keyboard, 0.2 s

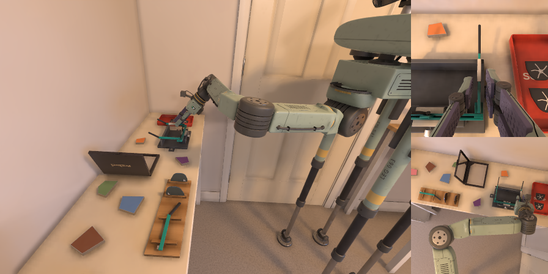R -120 380 830, -64 76 2, 4 0 100, 19. Base. Camera 440, 2 48 87, 100 -3 0

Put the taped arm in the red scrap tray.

> x19
